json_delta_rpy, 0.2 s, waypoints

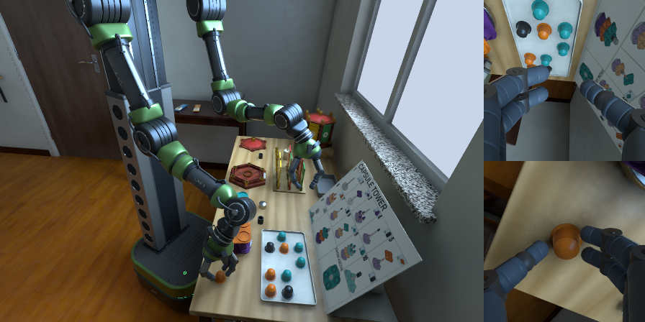R 518 -307 28, 0 0 -100, 45 89 0, 31, tips 0 -24 146, 12 23 147, -12 24 147. L 643 12 221, 23 -44 -87, 89 46 0, 30, tips 0 24 146, 12 -23 146, -12 -23 147. Base. Camera 809 -675 722, -44 73 -53, 85 53 3

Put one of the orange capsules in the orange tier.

{"right": {"position": {"x": 0.7, "y": -0.3, "z": -0.8}, "rotation": {"roll": 0.1, "pitch": 0.2, "yaw": -0.8}, "grip": 0.15, "thumb": {"thumb_x": 0.0, "thumb_y": 5.0, "thumb_z": 0.0}, "index": {"index_x": 0.0, "index_y": -6.4, "index_z": 0.0}, "middle": {"middle_x": 0.0, "middle_y": -6.4, "middle_z": 0.0}}, "left": {"position": {"x": -0.6, "y": 0.5, "z": -0.2}, "grip": 0.23, "thumb": {"thumb_x": 0.0, "thumb_y": -0.3, "thumb_z": 0.2}, "index": {"index_x": 0.0, "index_y": -0.2, "index_z": -0.1}, "middle": {"middle_x": 0.0, "middle_y": 0.5, "middle_z": 0.4}}}
